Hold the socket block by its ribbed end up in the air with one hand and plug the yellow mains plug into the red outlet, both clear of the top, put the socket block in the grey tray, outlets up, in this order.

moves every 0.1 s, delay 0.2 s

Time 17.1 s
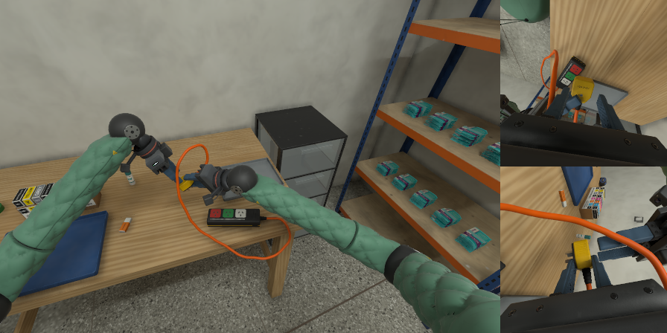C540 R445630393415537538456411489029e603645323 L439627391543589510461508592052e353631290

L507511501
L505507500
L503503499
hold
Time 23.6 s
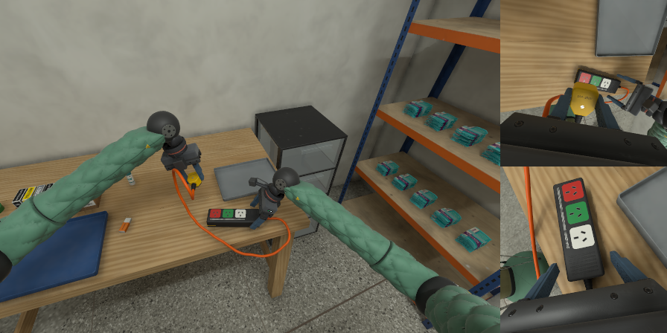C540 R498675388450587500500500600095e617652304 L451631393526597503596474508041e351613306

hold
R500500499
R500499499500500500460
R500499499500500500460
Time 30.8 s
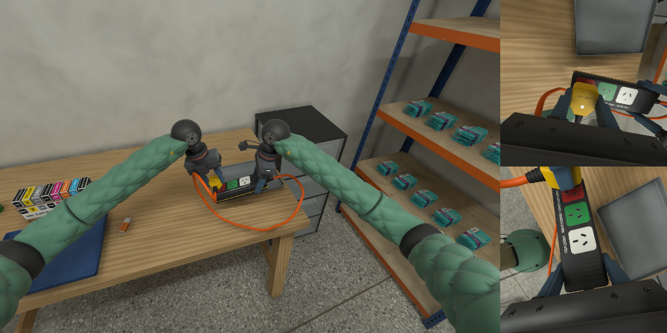C540 R503641399474597498492500600066e613631330 L468638397531595503595469507041e363620311

L502505499500500499500
L502505499
L501503499
L501502499
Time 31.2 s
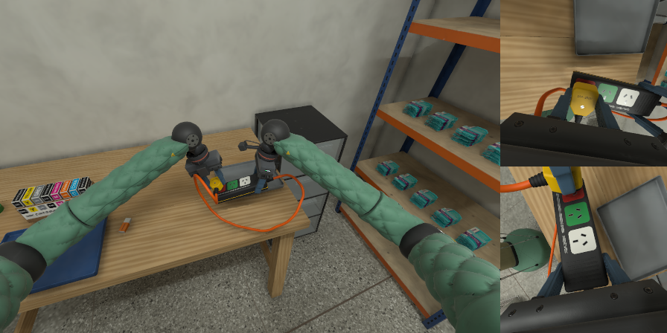C540 R503641399476597498492500600066e613631331 L468641397533595502594467508041e363621310

hold
hold
hold
L499497499500500499540
L499495499500500499540
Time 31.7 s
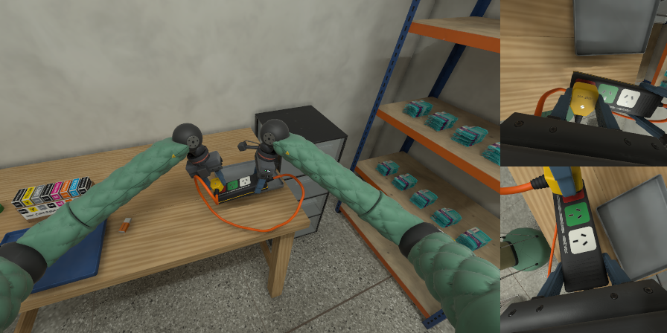C540 R503641399476597498492500600066e612631331 L469641397533595503594467508041e363622310

L499496498501500500540
R500498499500500502500 L500497498501500500540
R501499499499500504500 L501497499500500497540
R501501499499500507500 L502496500500501493523
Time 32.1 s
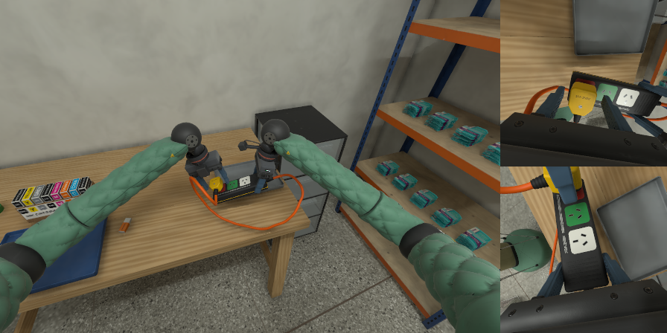C540 R503641399474597498492500600066e613631330 L468640397534594503594466507098e363622310

R501503499499500509500 L502497499500501490500
R500505498499500510500 L502496499500501488500
R500505498499500511500 L501497499500501487500
R500505499499500512500 L500496500501501486500
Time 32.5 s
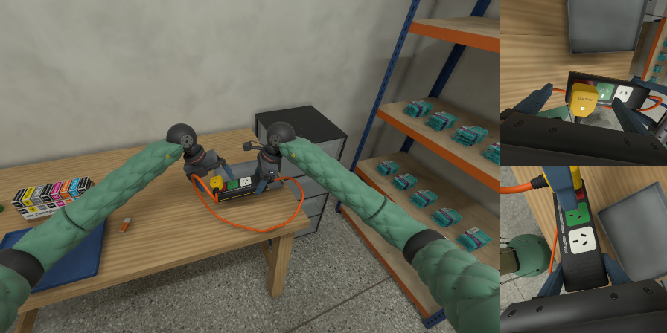C540 R503644399463593497492500600066e615634326 L469639397547588502588453506110e362625306

R499506499499500513500 L499498499501501485500
R498507499499500513500 L499497499500501484500
R497506499499500514500 L499498499500501484500
R497506499499500514500 L499498499500502484500
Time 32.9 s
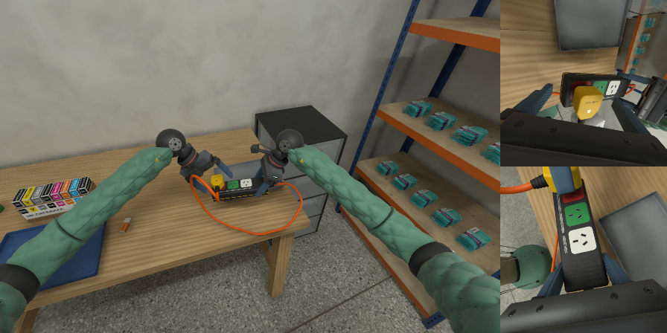C540 R502647399447585495491500600066e618639319 L469638397565576502576435505110e361631300

R496506498499500514500e493518483 L499498499500502484500
R496505499499501513500 L500498499500501484500
R495506498498501513500 L502498499500500485500
R495505498498500513500 L504498499500500486500e516520491
